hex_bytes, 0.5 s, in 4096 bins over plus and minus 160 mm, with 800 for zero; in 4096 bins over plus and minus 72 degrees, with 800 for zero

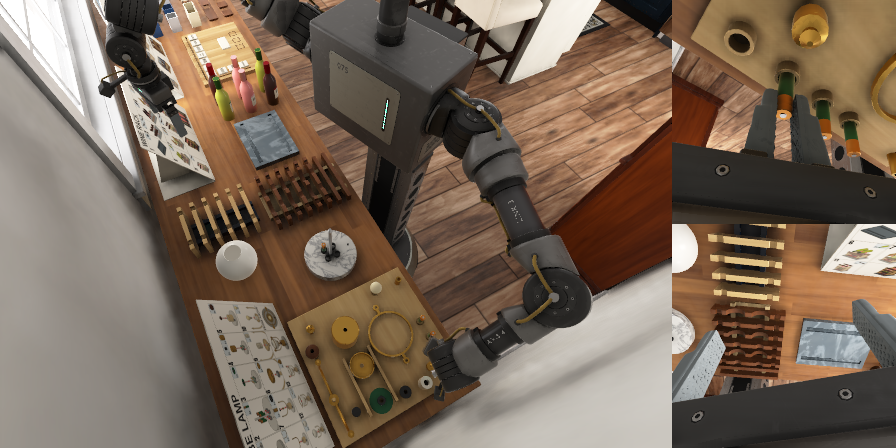R -426 660 675, 0 100 0, -72 0 69, 110. L 301 1021 174, 20 93 31, -84 0 54, 13. Base. Camera 1079, 0 87 49, 100 0 0

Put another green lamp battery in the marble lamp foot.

8008008008008008000007AAA305FB7E08087B2FFB800800800
